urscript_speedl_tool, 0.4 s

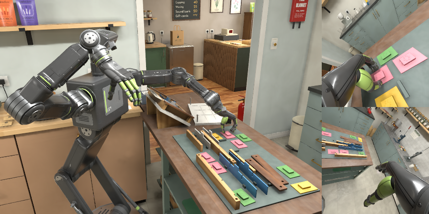R -136 290 835, 0 100 1, 91 0 -41, 96, tips 15 -12 123, 21 106 124, 4 106 125, -13 107 122, -28 104 102. L 361 647 1277, 1 100 0, -96 1 -29, 36, tips 15 -21 124, 24 -72 125, 7 -72 125, -10 -40 66, -21 -39 60. Base. Camera 687, -1 36 93, 100 3 0

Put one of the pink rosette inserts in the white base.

speedl(in_tool([0.000, 0.000, 0.000, 0.00, 0.00, 0.00]), a=5) # right
rq_move(0) # right
set_thumb([0.000, 0.000, 0.000]) # right
set_index([0.000, 0.000, 0.000]) # right
set_middle([0.000, 0.000, 0.000]) # right
set_ring([0.000, 0.000, 0.000]) # right
set_little([0.000, 0.000, 0.000]) # right
speedl(in_tool([0.001, 0.000, 0.024, 0.00, 0.00, 0.00]), a=5) # left
rq_move(161) # left
set_thumb([0.000, 0.000, 0.000]) # left
set_index([0.000, 0.000, 0.000]) # left
set_middle([0.000, 0.000, 0.000]) # left
set_ring([0.000, 0.000, 0.000]) # left
set_little([0.000, 0.000, 0.000]) # left
set_base([0.000, 0.000, 0.000])
